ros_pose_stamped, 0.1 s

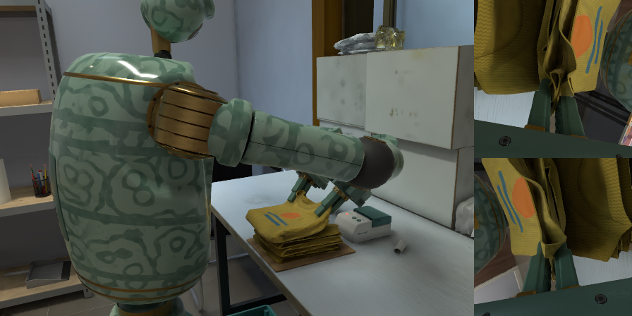R 444 -55 859, -69 19 -70, 71 1 -70, 7. L 435 68 858, -70 -17 -70, -71 0 71, 7. Base. Camera -57 -815 1228, 34 91 -24, 93 -36 -6
right_pose: {position: {x: 0.4441, y: -0.0552, z: 0.8589}, orientation: {x: -0.675, y: -0.628, z: 0.204, w: 0.329}}
right_gripper: {position: 0.0067}
left_pose: {position: {x: 0.4353, y: 0.0683, z: 0.8575}, orientation: {x: 0.673, y: -0.629, z: -0.212, w: 0.326}}
left_gripper: {position: 0.0071}
base: {forward: 0.0000, left: 0.0000, turn_left: 0.000}

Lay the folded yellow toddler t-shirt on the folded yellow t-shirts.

right_pose: {position: {x: 0.4446, y: -0.0556, z: 0.8571}, orientation: {x: -0.674, y: -0.628, z: 0.206, w: 0.330}}
right_gripper: {position: 0.0044}
left_pose: {position: {x: 0.4362, y: 0.0682, z: 0.8564}, orientation: {x: 0.674, y: -0.627, z: -0.217, w: 0.326}}
left_gripper: {position: 0.0050}
